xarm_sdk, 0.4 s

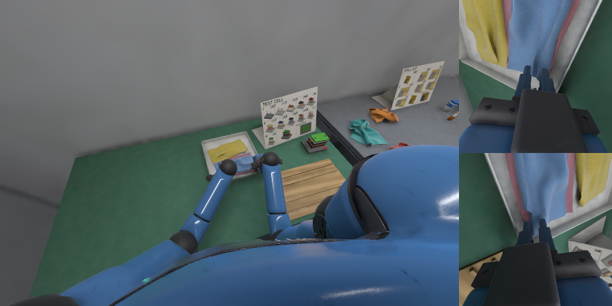R 487 -298 852, 43 0 -90, 90 0 43, 16. L 503 -112 853, 43 0 -90, -90 0 -43, 20. Base. Head -17 54. Camera 99 -22 1613, 55 -17 -81, -30 -95 0
right.set_servo_cartesian([487.4, -297.5, 851.7, 154.8, 0.0, 89.8])
right.set_gripper_position(148)
left.set_servo_cartesian([502.9, -111.9, 853.4, -154.8, -0.1, -90.0])
left.set_gripper_position(177)
base.move(0.0, 0.0, 0.0)
head.move(-17.3, 54.5)

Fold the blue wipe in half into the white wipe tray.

right.set_servo_cartesian([476.2, -298.5, 875.8, 156.0, -0.1, 89.8])
right.set_gripper_position(212)
left.set_servo_cartesian([485.8, -110.9, 877.5, -156.4, -0.1, -90.0])
left.set_gripper_position(242)
